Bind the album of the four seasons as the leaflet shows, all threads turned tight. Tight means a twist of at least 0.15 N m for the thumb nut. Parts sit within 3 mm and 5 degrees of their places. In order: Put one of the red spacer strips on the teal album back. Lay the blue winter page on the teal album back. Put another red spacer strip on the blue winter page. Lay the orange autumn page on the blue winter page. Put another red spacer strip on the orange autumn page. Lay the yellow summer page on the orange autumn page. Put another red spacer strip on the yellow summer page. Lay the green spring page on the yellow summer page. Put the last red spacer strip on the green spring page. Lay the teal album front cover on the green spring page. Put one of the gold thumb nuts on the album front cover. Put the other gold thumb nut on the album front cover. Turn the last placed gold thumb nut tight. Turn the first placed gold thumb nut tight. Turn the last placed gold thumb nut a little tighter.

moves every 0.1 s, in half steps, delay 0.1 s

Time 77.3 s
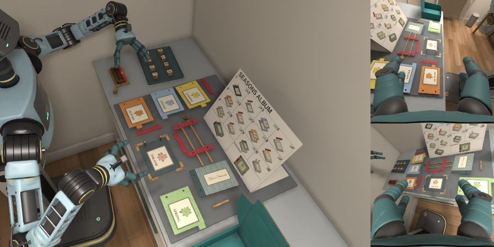C553 R469706366545557569558540429092t519448631i519556631m481556631r481444631e400734309 L456713490532557424413486452112t519566631i519434631m481434631r481566631e374723538

Rt500511500i500488500m500488500r500512500
Rt500511500i500488500m500488500r500512500
Rt500512500i500488500m500488500r500512500
Rt500512500i500488500m500488500r500512500
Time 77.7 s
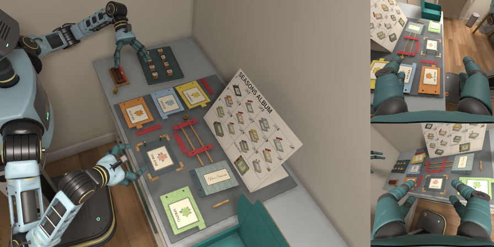C553 R469706366545557569558540429065t519461631i519542631m481542631r481458631e400734309 L456713490532557424413486452112t519566631i519434631m481434631r481566631e374723538

Rt500512500i500488500m500488500r500512500
Rt500512500i500488500m500488500r500512500
Rt500506500i500488500m500488500r500512500
Ri500496500m500496500r500504500
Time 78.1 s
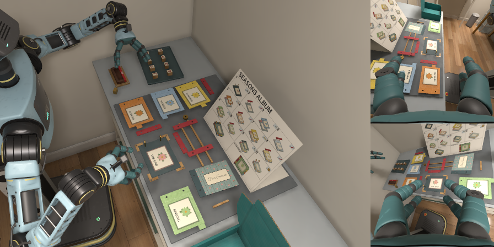C553 R469706366545557569558540429037t519476631i519529631m481529631r481471631e400734309 L456713490532557424413486452112t519566631i519434631m481434631r481566631e374723538

Rt500510497i500485496m500485496r500515496
Rt500502500i500496500m500496500r500504500
Rt500510497i500485495m500485495r500515495
Rt500499501i500500501m500500501r500500501
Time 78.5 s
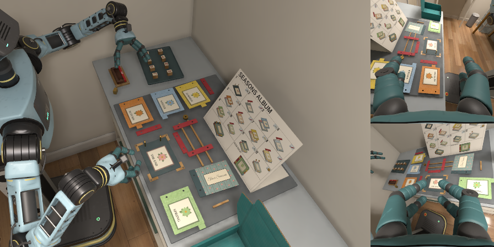C553 R469706366545557569558540429018t519484630i519517630m481517630r481483630e400734309 L456713490532557424413486452112t519566631i519434631m481434631r481566631e374723538

Rt500497501i500503501m500503501r500497501
hold
hold
hold
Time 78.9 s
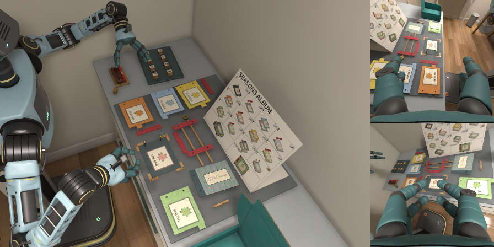C553 R469706366545557569558540429020t519482631i519517630m481517630r481483630e400734309 L456713490532557424413486452112t519566631i519434631m481434631r481566631e374723538

hold
hold
hold
R496498501
hold
hold
R496498499
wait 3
R498500502
R501502504502500502500
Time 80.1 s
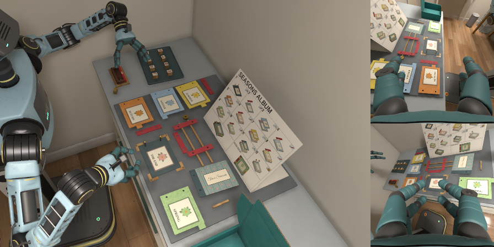C553 R469706366545557569558540429022t519481631i519519631m481519631r481481631e400734309 L456713490532557424413486452112t519566631i519434631m481434631r481566631e374723538

R504506509505500505500e509506506
R511512518509500508500e516512511
R517516530512502513500e525520519
R520520541513500515500e532520523
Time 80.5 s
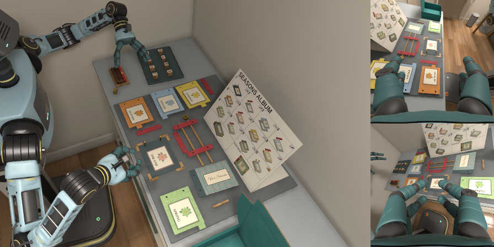C553 R470707368543557570557543430022t519481631i519519631m481519631r481481631e401735310 L456713490532557424413486452112t519566631i519434631m481434631r481566631e374723538

R524524554515500519500e541522531
R525526570516498522500e548524536
R526528587517498526500e555524541
R523528602515494527500e564522547
